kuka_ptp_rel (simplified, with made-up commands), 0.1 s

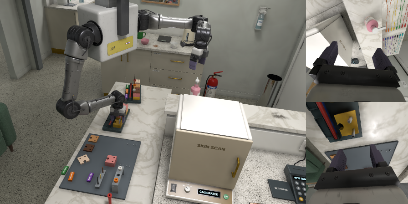R joints 4 27 -81 111 8 -85 142, 118 -61 121, 0 0 -100, 87 49 0, 64. L joints 87 47 -81 112 91 -97 65, 485 209 560, 0 0 -100, 0 100 0, 94. Torso joints 663. Base. Camera 1034 -961 1134, -48 68 -56, 78 62 7

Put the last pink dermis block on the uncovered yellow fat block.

R: PTP_REL {A1 1.09, A2 2.44, A3 0.87, A4 0.39, A5 1.96, A6 1.66, A7 -1.18}
R: GRIP(67.8)
